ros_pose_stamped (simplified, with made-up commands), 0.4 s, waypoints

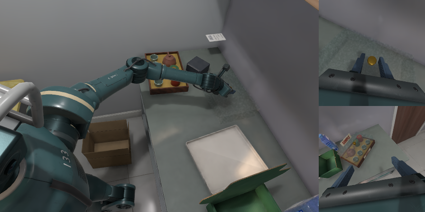R 455 -351 934, 77 2 -63, 3 -100 1, 110. L 649 600 737, 68 42 -60, 53 -85 0, 40. Base. Camera 333 -112 1479, -2 61 -79, 100 7 2
right_pose: {position: {x: 0.4552, y: -0.3511, z: 0.9337}, orientation: {x: -0.904, y: -0.015, z: -0.428, w: 0.003}}
right_gripper: {position: 0.1100}
left_pose: {position: {x: 0.6489, y: 0.6004, z: 0.7370}, orientation: {x: -0.860, y: -0.247, z: -0.430, w: 0.121}}
left_gripper: {position: 0.0397}
base: {forward: 0.0000, left: 0.0000, turn_left: 0.000}

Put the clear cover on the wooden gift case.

left_pose: {position: {x: 0.6488, y: 0.6004, z: 0.7361}, orientation: {x: -0.861, y: -0.246, z: -0.427, w: 0.123}}
left_gripper: {position: 0.0000}
base: {forward: 0.0000, left: -0.0001, turn_left: 0.000}
